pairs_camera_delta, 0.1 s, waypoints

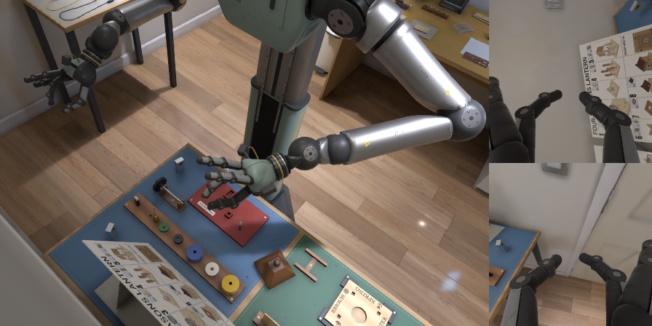R -537 -170 1039, -54 84 -7, -84 -54 3, 27, tips 0 -23 145, 23 103 129, 0 22 147, -23 103 129. L -71 78 781, -89 43 -16, 16 62 77, 26, tips 0 23 145, 23 -102 129, 0 -21 147, -23 -102 129. Base. Camera 1847, 9 -60 -79

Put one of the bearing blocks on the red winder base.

R: position x=+0 y=+0 z=+0 rotation rx=-0.1 ry=-0.2 rz=+0.1 grip=-1 thumb thumb_x=+0 thumb_y=-1 thumb_z=+0 index index_x=+0 index_y=+1 index_z=-1 middle middle_x=+0 middle_y=+0 middle_z=+0 ring ring_x=+0 ring_y=+1 ring_z=-1 | L: position x=-4 y=-3 z=+14 rotation rx=-0.4 ry=+0.0 rz=+0.0 grip=+1 thumb thumb_x=+0 thumb_y=+0 thumb_z=+0 index index_x=+0 index_y=-1 index_z=-1 middle middle_x=+0 middle_y=+0 middle_z=+0 ring ring_x=+0 ring_y=-1 ring_z=-1 | base forward=+0 left=+0 turn_left=+0.0
